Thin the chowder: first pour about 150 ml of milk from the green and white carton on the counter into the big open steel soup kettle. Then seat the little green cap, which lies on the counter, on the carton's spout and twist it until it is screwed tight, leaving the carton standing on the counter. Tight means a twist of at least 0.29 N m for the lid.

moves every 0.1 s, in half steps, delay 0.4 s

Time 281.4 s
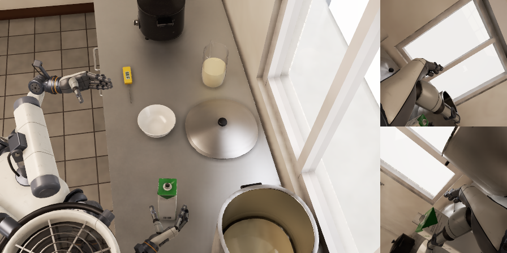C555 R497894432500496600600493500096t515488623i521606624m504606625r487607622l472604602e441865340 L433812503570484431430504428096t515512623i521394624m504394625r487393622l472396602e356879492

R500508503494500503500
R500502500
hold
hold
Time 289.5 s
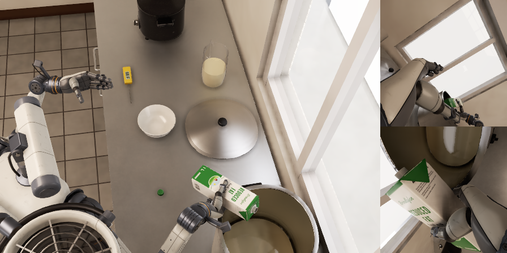C555 R546848429545504589521597486062t518512625i521588625m504588625r487588622l472590609e479864358 L433812503570484431430503428096t515512623i521394624m504394625r487393622l472396602e356879492

hold
hold
hold
hold
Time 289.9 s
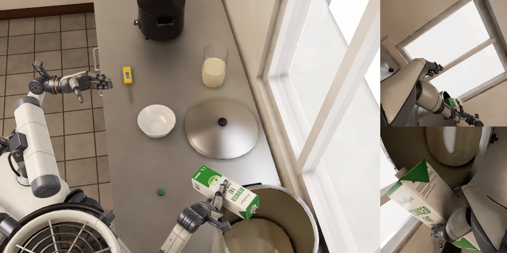C555 R546848429545504589521597486062t518512625i521588625m504588625r487588622l472590609e480864358 L433812503570484431430503428096t515512623i521394624m504394625r487393622l472396602e356879492

hold
R497496500501500504500
R497498500504500507500
R497496500
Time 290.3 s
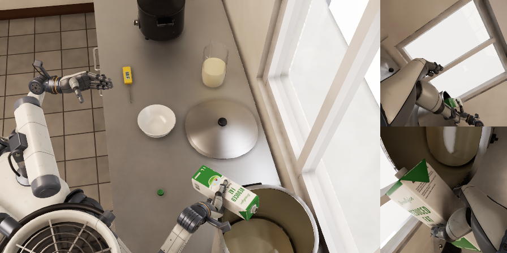C555 R546848429545504589521597486062t518512625i521588625m504588625r487588622l472590609e480864358 L433812503570484431430503428096t515512623i521394624m504394625r487393622l472396602e356879492

hold
hold
hold
hold
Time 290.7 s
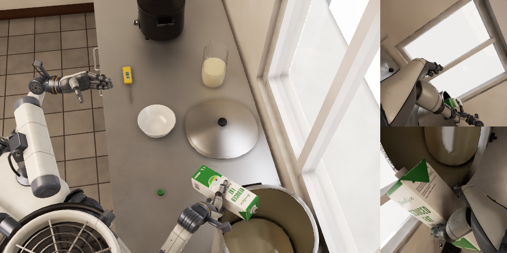C555 R546848430545504589518597487062t518512625i521588625m504588625r487588622l472590609e480864358 L433812503570484431430503428096t515512623i521394624m504394625r487393622l472396602e356879492

hold
R497496500501500504500
R497498500504500507500
hold
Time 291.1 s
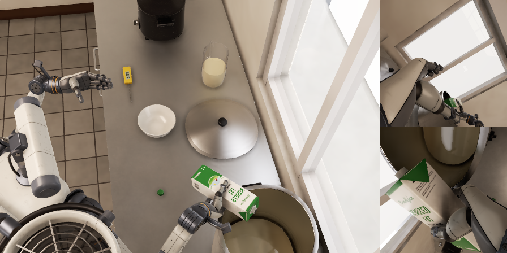C555 R546848430545503589518598488062t518512625i521588625m504588625r487588622l472590609e480864358 L433812503570484431430503428096t515512623i521394624m504394625r487393622l472396602e356879492

hold
hold
hold
hold
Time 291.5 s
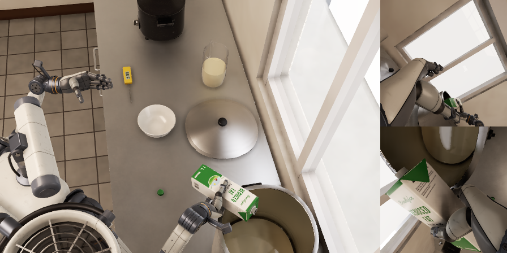C555 R546848430545503589516598488062t518512625i521588625m504588625r487588622l472590609e480864358 L433812503570484431430503428096t515512623i521394624m504394625r487393622l472396602e356879492

R497496500501500504500
R496496501504500507500
hold
hold
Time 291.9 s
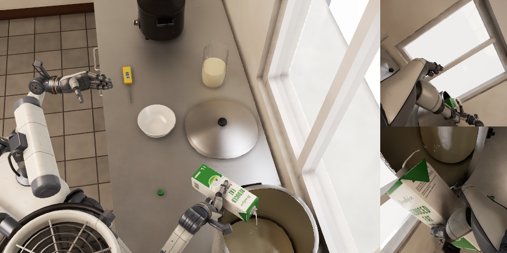C555 R546848430545503589515598490061t518512625i521589625m504588625r487588622l472590609e480865358 L433812503570484431430503428096t515512623i521394624m504394625r487393622l472396602e356879492

hold
R497496500507500510500
R497494500514500520500t501545486i500469495m500482497r500494500
R497486500515500524500
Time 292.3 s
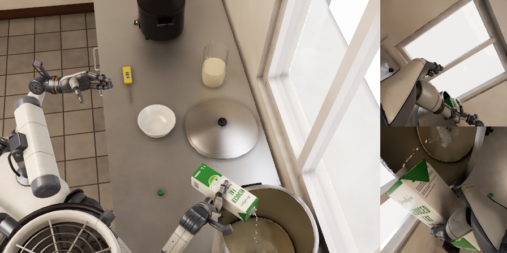C555 R545848430545502589512599492061t518512625i521589625m504588625r487588622l472590609e480865358 L433812503570484431430503428096t515512623i521394624m504394625r487393622l472396602e356879492

R497480500514500523500
R500484500508500514500
hold
hold
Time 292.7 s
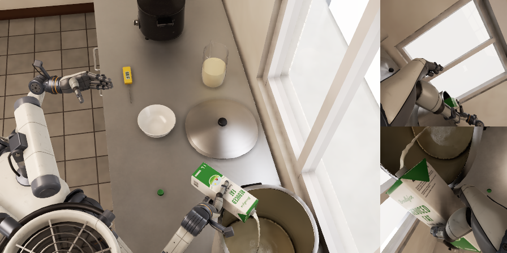C555 R545848430545501589504600497061t519512625i521589625m504588625r487588622l472590609e480865359 L433812503570484431430503428096t515512623i521394624m504394625r487393622l472396602e356879492

R497496500
hold
hold
hold
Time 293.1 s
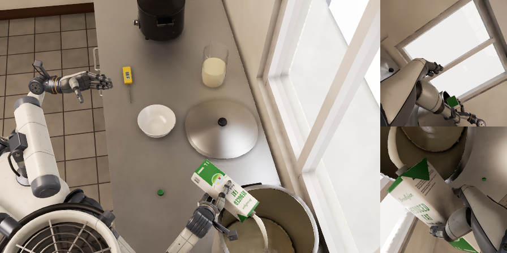C555 R545846430545499589493600504061t520512625i521589625m503588625r487587622l472589609e482863360 L433812503570484431430503428096t515512623i521394624m504394625r487393622l472396602e356879492

hold
hold
hold
hold
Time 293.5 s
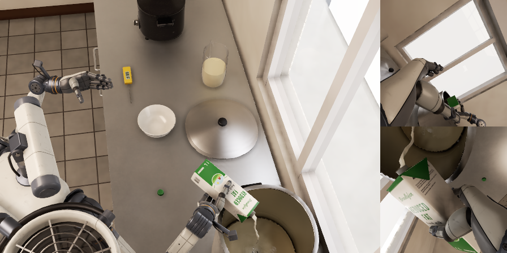C555 R545846430545499589493600504061t521512625i520589625m503588625r487587622l472589609e482863360 L433812503570484431430503428096t515512623i521394624m504394625r487393622l472396602e356879492

hold
hold
hold
hold
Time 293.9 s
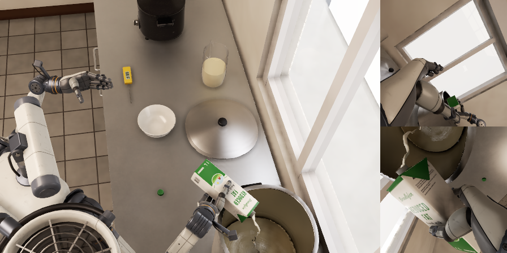C555 R545846430545499589493600504061t521512625i520589625m503588625r487587622l472589609e482863360 L433812503570484431430503428096t515512623i521394624m504394625r487393622l472396602e356879492

R497498500497500497500
R499506501492500486500
R500512500483500474500
R501508499480500472500
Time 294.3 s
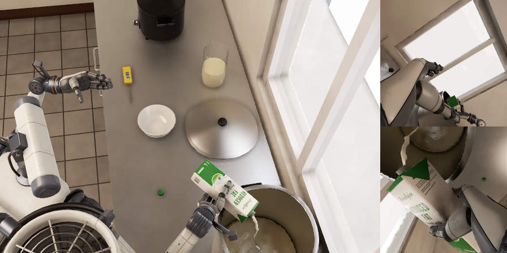C555 R545846430545499589493600504061t521512625i520589625m503588625r487587622l472589609e482863360 L433812503570484431430503428096t515512623i521394624m504394625r487393622l472396602e356879492

R501500499479500470500
R503494497479500470500
R506490494480500472500
R509486492482500470500
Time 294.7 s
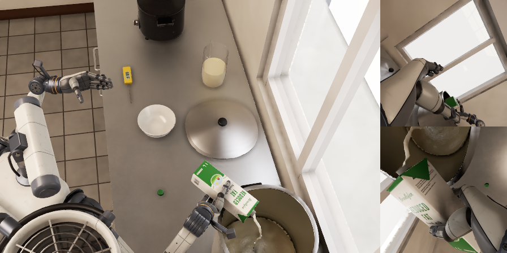C555 R545848430545501589503600498061t521512625i520589625m503588625r487587622l472589609e481864359 L433812503570484431430503428096t515512623i521394624m504394625r487393622l472396602e356879492

R509484492480500472500
R511480492480500472500
R513474490482502473500
R516468487482502473500
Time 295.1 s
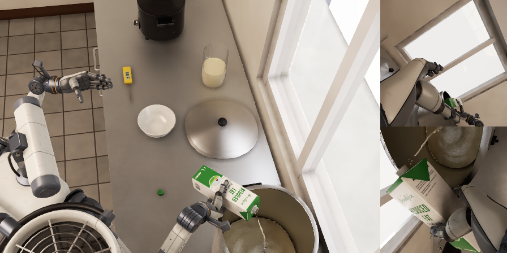C555 R546848429545505589525595483061t519512625i520589625m503588625r487587622l472589609e480864357 L433812503570484431430503428096t515512623i521394624m504394625r487393622l472396602e356879492

R514464489483500474500
R509474492490500484500
R503488497
hold
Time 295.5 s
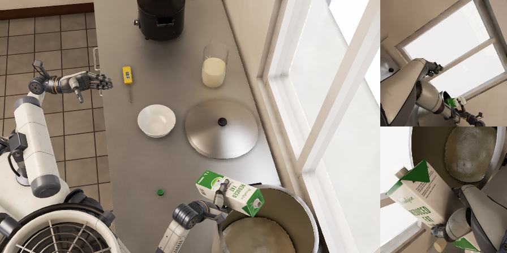C555 R549844427546508588545584469061t518512625i521588625m503588625r487588622l472590609e480862356 L433812503570484431430503428096t515512623i521394624m504394625r487393622l472396602e356879492

hold
hold
hold
hold
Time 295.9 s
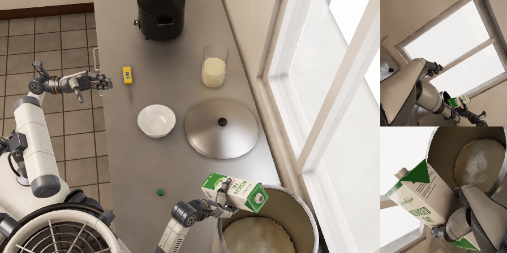C555 R551839426547510588555574462061t517512625i521588625m503588625r487588622l472590609e481860355 L433812503570484431430504428096t515512623i521394624m504394625r487393622l472396602e356879492

hold
hold
hold
hold
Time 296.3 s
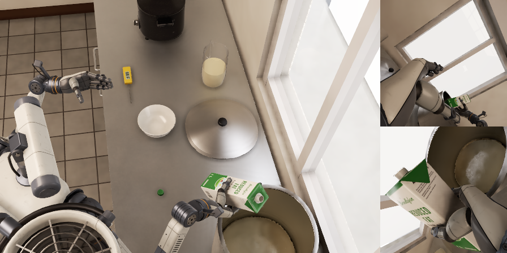C555 R552839426547510587555574462061t517512625i521588625m503588625r487588622l472590609e481860355 L433812503570484431430503428096t515512623i521394624m504394625r487393622l472396602e356879492

hold
R499494507500496500500 Lt500490501i500510501m500511500r500511500l500508504
R498490516497492497500 Lt500489501i500512501m500512500r500512500l500509505
R500486528494486494500 Lt500487501i500513501m500512500r500512500
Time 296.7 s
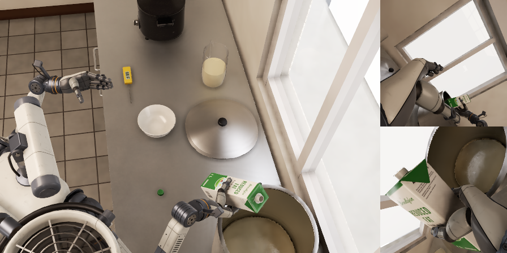C555 R552839426548510587555574462061t517512625i521588625m503588625r487588622l472590609e481860355 L433812503570484431430503428096t515512623i521394624m504394625r487393622l472396602e356879492

R498484541493482490500 Lt500488500i500511500m500512500r500512500l501507503
R497482551493476487500 Lt500488500i500511500m500512500r500512500l501509503
R492482555492474486500 Lt500488500i500510500m500512500r500512500l501510502
R488488556492474483500 Lt500489500i500510500m500511500r500511500l500513501
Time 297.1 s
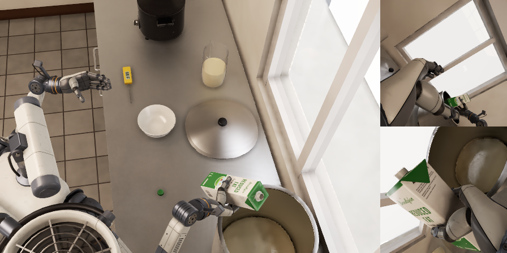C555 R552839427545510589557573463061t517512625i521588625m503588625r487588622l472590609e482859356 L433812503570484431430503428086t515504624i521403626m504402625r488402622l472402605e356879492

R483494554493474482500 Lt500490500i500504500m500502500r500505500l500507500
R478500549495474480500e504486496 Lt500499500i500504500m500504500r500504500l500502500
R474506545496476476500 Lt500498500i500503500l500501500
R466518539499478476500 Lt501484497i500512498m500508499
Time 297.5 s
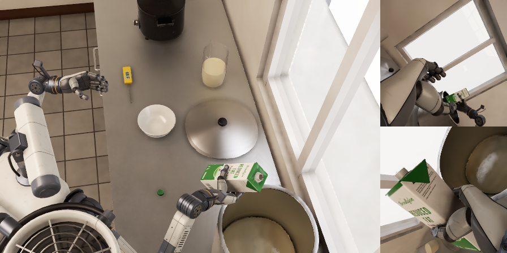C555 R551836438530512595569565469062t517512625i521588625m503588625r487588622l472590609e486853357 L433812503570484431430503428058t515490624i521417626m504417625r488416622l473413609e356879492

R461526535500480475500 Lt500499500i500501500m500501500
R456534529502482473500 Li500498500l500501500
R450542524502484473500
R446552514503486472500
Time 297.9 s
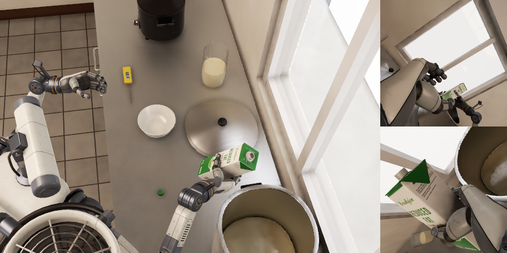C555 R547836449515514598582553480062t517511625i521588625m503588625r487588622l472590609e488850357 L433812503570484431430503428046t515483625i521422626m504422625r488422622l473419609e356879492

R443560508503486469500
R443568502503488472500
R448570498503490475500
R449578494502490476500e428542489
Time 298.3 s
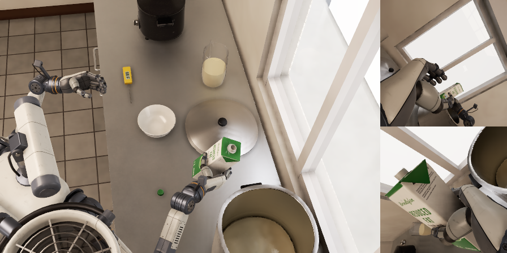C555 R536845457502512599594533494062t516511625i521588625m503588625r487588622l472590609e483858356 L433812503570484431430503428042t515481624i521425625m504424625r488423622l473421609e356879492

R453582490499490479500e434530489
R462582487496488482500e461504483
R470586484493486484500
R483586483489484491500t504547486i500470496
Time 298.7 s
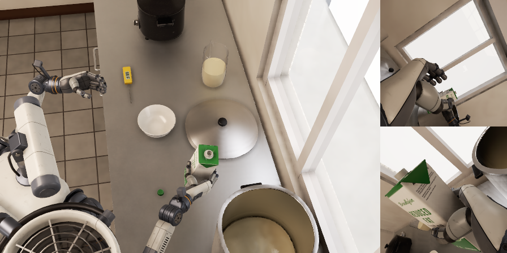C555 R524861458495511599599511503062t516511625i520587625m503587625r487588622l472590609e469869353 L433812503570484431430503428043t515482625i521424625m504424625r488423622l473421609e356879492

R493582484487482496500
R502570487487482501500
R507556490487482504500
R509536494490486501500
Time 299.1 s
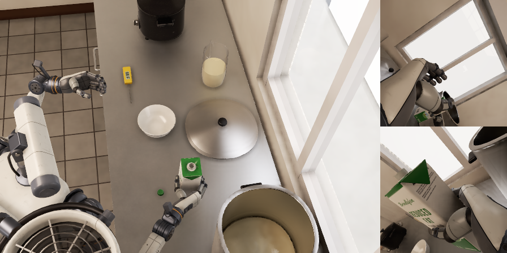C555 R515881455488516598599497512062t516511625i520587625m503587625r487587622l471590609e459871350 L433812503570484431430504428043t515482625i521424625m504424625r488423622l473421609e356879492

R509520497493492501500
R504506499496496501500
R501498499
hold
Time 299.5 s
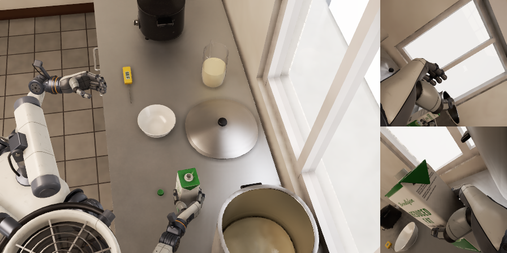C555 R514896452477524594597498524062t516510625i520587625m503587625r487587622l472589609e473860348 L433812503570484431430503428043t515482625i521424625m504424625r488423622l473421609e356879492

hold
Rt505547486i500471496
hold
hold
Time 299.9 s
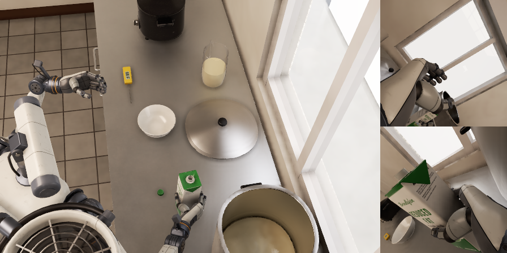C555 R515901451471528591595501531062t516510625i520587625m503587625r487587622l472589609e478856350 L433812503570484431430503428043t515482625i521424625m504424625r488423622l473421609e356879492

hold
L497498500
hold
L499500499
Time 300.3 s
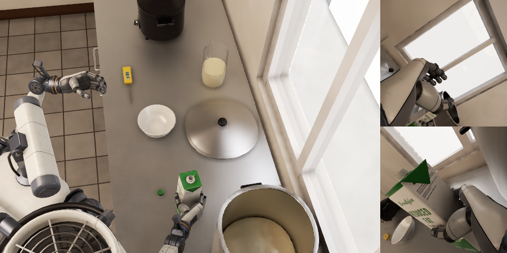C555 R515901451471528591595501530062t517510625i520587625m503587625r487587622l472589609e478856350 L433812503570484431430503428043t515482625i521424625m504424625r488423622l473421609e356879492

L499500499
hold
L501496496496504499500
L504492490489508494500e504502499
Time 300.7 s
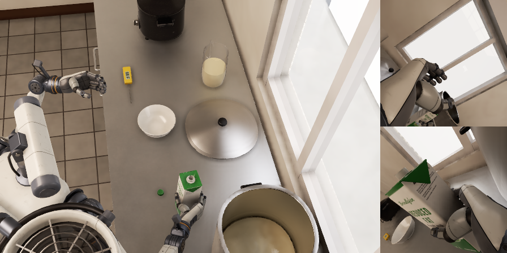C555 R515901451471528591595501530062t517510625i520587625m503587625r487587622l472589609e477856350 L433812503570484431430503428043t515482625i521424625m504424625r488423622l473421609e356879492

L509486483479512490500e504504496
L510480479470518487500e506504494
L513474476462524484500e509504494
L514472478451530484500e510506493
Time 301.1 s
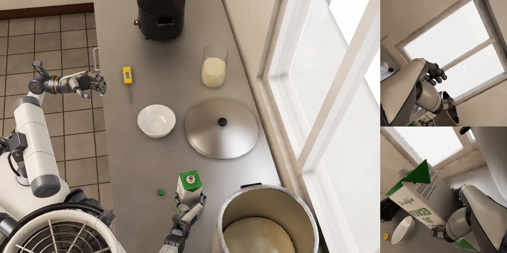C555 R515901451471528591595501530062t517510625i520587625m503587625r487587622l472589609e477856350 L433812503569483430429503429043t515482625i521424625m504424625r488423622l473421609e356879492

L516470482441534482500e511508492
L520472489429538482500e513508490
L523478497420542486500e514510489
L530486507411546489500e514510486
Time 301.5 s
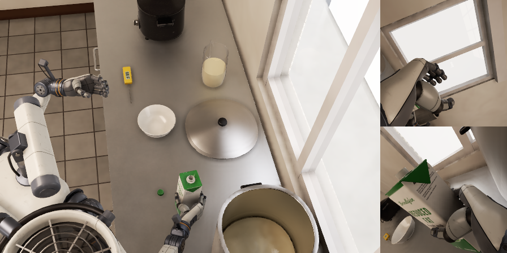C555 R515901451471528591595501530062t517510625i520587625m503587625r487587622l472589609e477856350 L435807498557462427420496440043t515482625i521424625m504424625r488423622l473421609e358880491

L541502519401548493500e514508486
L553524529393550499500e516510485
Rm501483498l500501500 L569550530388550506500e516512485
L585582523384550513500e514510483
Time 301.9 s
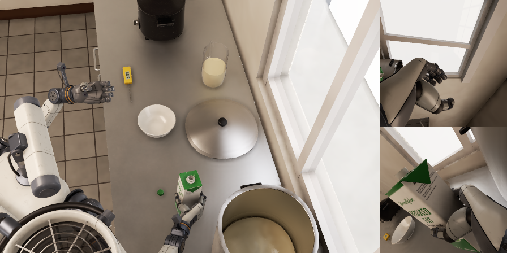C555 R515901451471528591595501530062t517510625i520587625m503587625r487587622l472589609e477856350 L438799496531422446406482472043t515482625i521424625m504424625r488423622l473421609e361882489

L595614508381548521500
Rt503547485m501483497l501499500 L603646485375548530500
L604674466372544538500
L598700451367538547500e523500495
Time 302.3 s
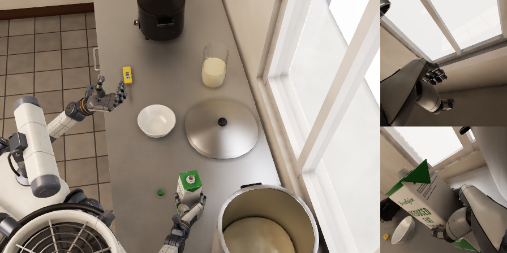C555 R515901451471528591595501530062t517510625i520587625m503587625r487587622l472589609e477856350 L450803505521403511405482526043t515482625i521424625m504424625r488423622l473421609e365885485

Rl500498501 L581706443369526550500e527496502
L557694441379512548500e533494502
L533668451393498546500e534490506
Rl500499500 L516644465409488542500e534488509
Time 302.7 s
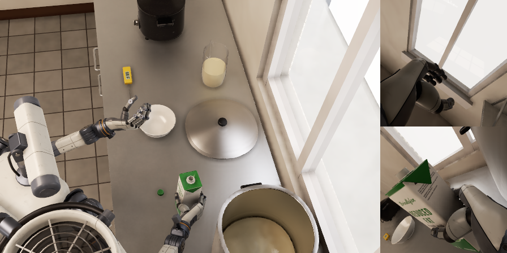C555 R515901451471528591595501530062t517510625i520587625m503587626r487587622l472589609e477856350 L471830506549444567422505562043t515482625i521424625m504424625r488423622l473421609e368887480

L507624473419478537500e534486506
L497608477426472536500e532486505
L489592477437470533500e530488505
L485580476445470532500e527490505
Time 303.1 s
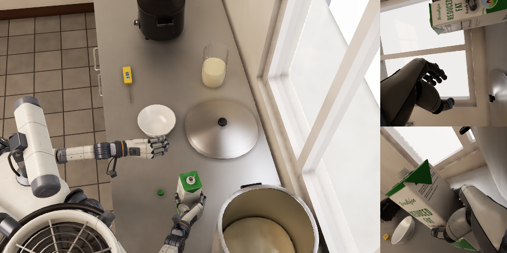C555 R515901451471528591595501530062t516510625i520587625m503587626r487587622l472589609e477856350 L488877494565536567424536554043t515482625i521424625m504424625r488423622l473421609e375886479

Ri501471496l500501500 L482566479454470528500e524490502
L482554481460470525500e521490502
L483544486469472522500e518490502
L483534489476476518500e514492500
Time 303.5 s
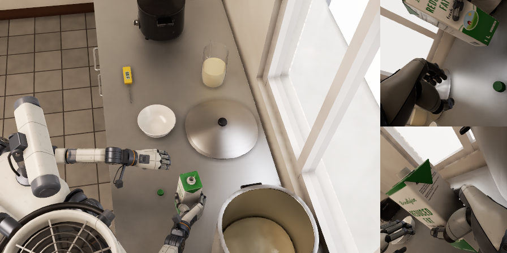C555 R515901451471528591595501530062t517510625i520587625m503586626r487586622l472588610e477856350 L488909486533588535406531513043t515482625i521424625m504424625r488423622l473421609e382884480

L486526491481482515500e511494500
L489516494489486511500e508496500
L493508496494492506500e506498500
hold
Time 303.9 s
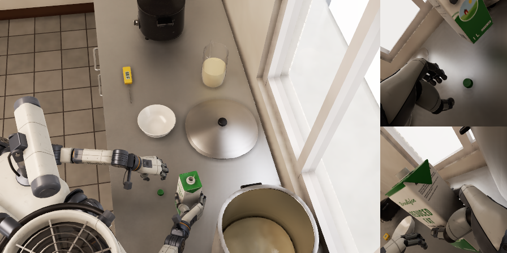C555 R515901451471528591595501530062t517510625i520587625m503587626r487587622l472589609e477856350 L484921481512599512402513487043t515482625i521424625m504424625r488423622l473421609e387882481

hold
L510508496500500500500t500499500r500501500l500501500
L526518492i500501500m500501500e527488493
L540528486e544476496
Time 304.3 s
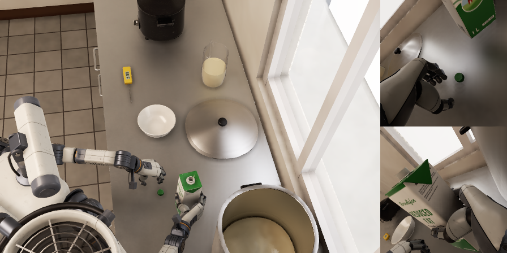C555 R515901451471528591595501530062t516510625i520587625m503587626r487587622l472589609e477856350 L481926479500600500404500473043t515482625i521424625m504424625r488423622l473421609e389881481

L547534485e552470493
Rt505547486 L535532488e544474491
L521528493e531480492
L510524499e517488495
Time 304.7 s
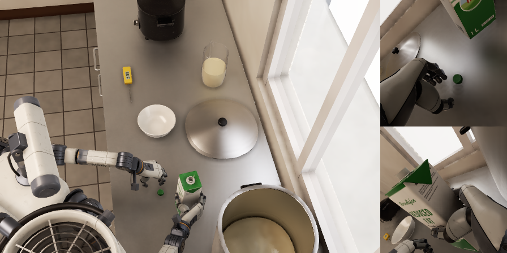C555 R515901451471528591595501530062t516510625i520587625m503587626r487587622l472589609e477856350 L482928478500600500404500473043t515482625i521424625m504424625r488424622l473422609e392880480

L503522500e510496496
L499520499e506498497
L494524500i500497501e504500499
L494524500500498503500
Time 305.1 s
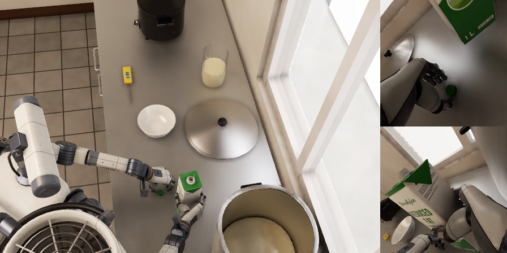C555 R515901451471528591595501530062t517510625i520587625m503587626r487587622l472589609e477856350 L491936475500600500404500473042t515481625i521425625m504425625r488424622l473422609e401874478

Li501495501
Lm500498501
Lt502497500i501493501
L492522500
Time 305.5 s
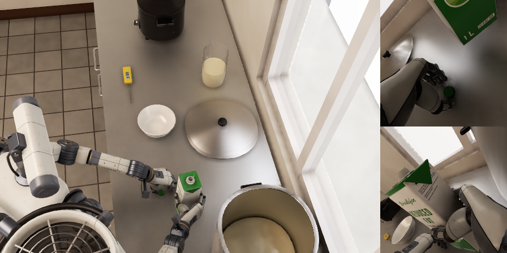C555 R514900451471528591595500530062t517510625i520587625m503587626r487587622l472589609e477856350 L492937475501600500404501474041t514483624i520428625m504426625r488424622l473422609e403872478

L487512498t502496500i501492501m500497501e494502508
L484502496t502493500i501501501m500504501r500505500l500504500e490496518
L487502496i500504500m500505500e496496513
Lt500495500i500506500m500506500r500505500l500504500
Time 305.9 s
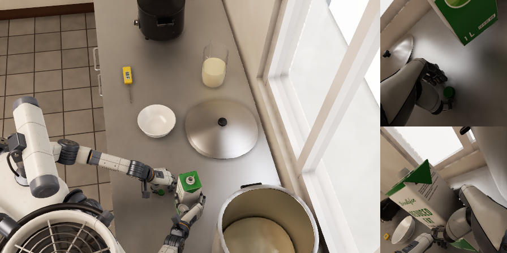C555 R514901451471528591595500530062t517510625i520587625m503587626r487587622l472589609e477856350 L493937475501600500404501473041t514483624i521428625m504426625r488424622l473422609e403872478

Lt499496500i500506500m500506500r500505500l500504500
Lt499496500i500506500m500506500r500505500l500504500
Lt500496500i500507500m500506500r500505500l500504500
Lt500496500i500507499m500506499r500505500l500505500
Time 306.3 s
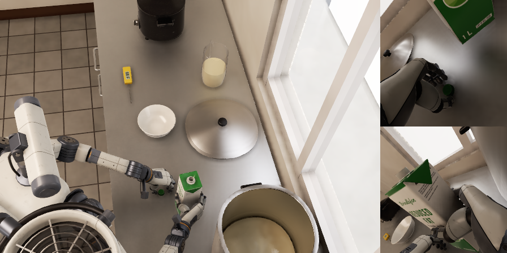C555 R515901451471528591595501530062t517510625i520587625m503587626r487587622l472589609e477856350 L491937474501600500404501473036t516478624i521426626m504427626r488428622l473425609e402871481

Lt500496500i500507500m500506500r500505500l500505500
Lt500501500i500502500m500506500r500505500l500505500
Lt500496499i500503499m500500499r500505500l500507500
Lt501489497i499505498m500500498
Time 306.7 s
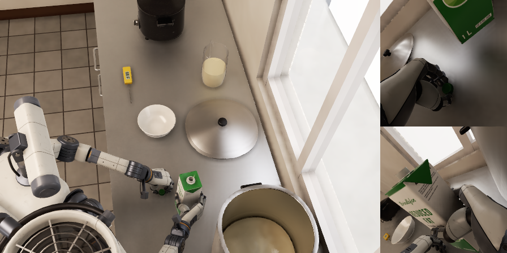C555 R515901451471528591595501530062t517510625i520587625m503587626r487587622l472589609e477856350 L491937474500600500404500473025t515473624i521432626m504434626r488434622l472430609e402871481

Lt501483495i499508497m500501498
L496502499t502483495m500504498
L497496500t502485496i500509498m500505499
L497490500i500510497
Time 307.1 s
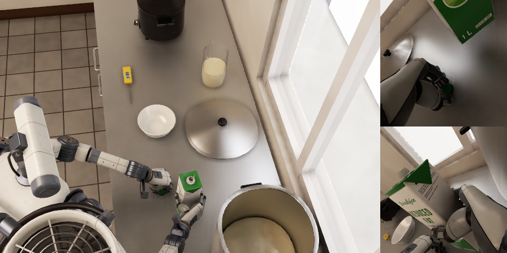C555 R515901451471528591595501530062t517510625i520587625m503587626r487587622l472589609e477856350 L491937474500600500404500473022t515474625i521434626m504439626r488440622l472436610e402871481

L500478500e500488514
L500468500t501487496i499511497e503478523
L500456500e501478524
L500452500e498482521
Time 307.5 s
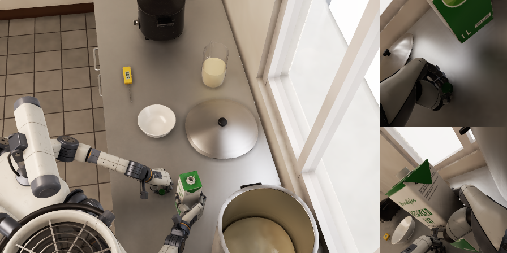C555 R515901451471528591595501530062t517510625i520587625m503587626r487587622l472589609e477856350 L490937474500600500404500473020t515470624i521434625m504437625r488442622l472440609e402871481

L500468500
L497490500
hold
L500500500
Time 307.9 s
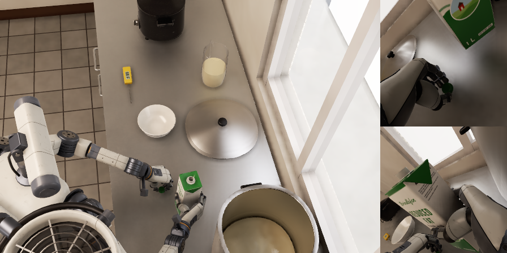C555 R515901451471528591595501530062t517510625i520587625m503587626r487587622l472589609e477856350 L490930474500600500404500473019t515470624i521434625m504437625r488442622l472440609e402868485

L500498500
Rl501499500 L494490500500496500500
L489482503499490499500
L479468507497484497500e483494522
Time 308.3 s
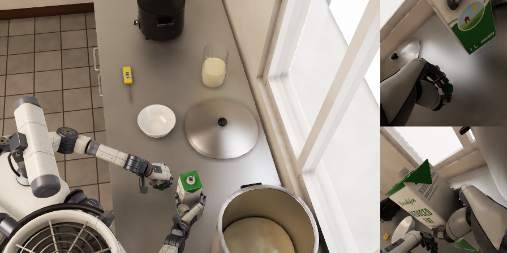C555 R515901451471528591595501530062t517510625i520587625m503587626r487587622l472589609e477856350 L490926474500600500404500473019t515470624i521434625m504437625r488442622l472440609e402867487

L469452511497478497500e478484532
Rl500498500 L462438515497472497500e476478538
R497498500 L457428514497468497500e477480534
R489500506503500500500 L459424512497466500500e484484524
